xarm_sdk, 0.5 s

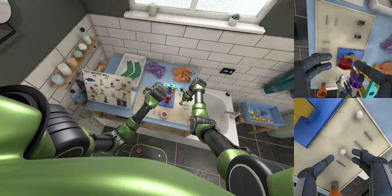R 590 -214 61, 7 -7 -99, 74 -67 10, 43, tips 0 -31 145, 12 30 146, -12 29 147. L 523 31 202, 18 2 -98, 98 6 18, 48, tips 0 33 130, 12 -32 131, -12 -32 131. Base. Camera 98 14 929, 47 10 -88, 22 -98 0
right.set_servo_cartesian([590.4, -214.2, 61.0, 174.2, 0.1, 47.9])
right.set_gripper_position(290)
right.move_thumb(0.0, -30.6, 145.2)
right.move_index(11.5, 29.7, 146.4)
right.move_middle(-11.5, 29.2, 146.7)
left.set_servo_cartesian([522.6, 31.4, 202.4, 169.5, -0.6, 93.6])
left.set_gripper_position(321)
left.move_thumb(0.0, 32.8, 129.5)
left.move_index(11.5, -31.9, 131.0)
left.move_middle(-11.5, -31.9, 130.6)
base.move(0.0, 0.0, 0.0)

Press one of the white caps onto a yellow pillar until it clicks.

right.set_servo_cartesian([590.5, -213.7, 61.1, 174.2, 0.0, 47.9])
right.set_gripper_position(288)
right.move_thumb(0.0, -30.8, 145.2)
right.move_index(11.5, 29.9, 146.4)
right.move_middle(-11.5, 29.5, 146.7)
left.set_servo_cartesian([498.1, 71.0, 175.6, 169.9, -0.8, 95.5])
left.set_gripper_position(319)
left.move_thumb(0.0, 32.6, 130.0)
left.move_index(11.5, -31.7, 131.1)
left.move_middle(-11.5, -31.8, 130.7)
base.move(0.0, 0.1, 0.0)
